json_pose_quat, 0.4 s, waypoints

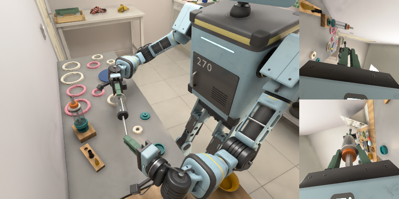R 493 -125 209, 26 96 0, 0 0 -100, 48. L 554 96 211, 24 -97 -1, 0 -1 100, 8. Base. Camera 667 440 699, -38 -66 -65, -86 50 0
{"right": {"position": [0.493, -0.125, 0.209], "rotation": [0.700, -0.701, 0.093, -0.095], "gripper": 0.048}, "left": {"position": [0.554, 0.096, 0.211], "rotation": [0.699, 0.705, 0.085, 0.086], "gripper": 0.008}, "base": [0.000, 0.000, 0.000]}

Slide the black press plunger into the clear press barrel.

{"right": {"position": [0.492, -0.123, 0.209], "rotation": [0.699, -0.703, 0.092, -0.094], "gripper": 0.042}, "left": {"position": [0.540, 0.047, 0.212], "rotation": [0.701, 0.703, 0.084, 0.085], "gripper": 0.001}}
